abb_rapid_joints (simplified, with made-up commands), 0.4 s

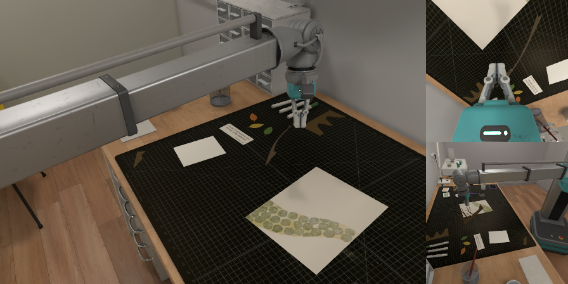R joints 56 288 290 -9 -97 -53, 598 -877 136, -20 1 -98, 6 100 0, 1. Torso joints 489. Camera -84 -685 589, 81 2 -58, -4 -100 -8
MoveAbsJ [56.2,288.2,290.0,-9.4,-97.2,-53.4], v10, fine, tool0;
g_MoveTo 0.7;
Set_torso [489.0];

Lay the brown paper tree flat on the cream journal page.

MoveAbsJ [54.6,285.9,287.6,-21.5,-101.1,-63.6], v150, fine, tool0;
g_MoveTo 0.1;
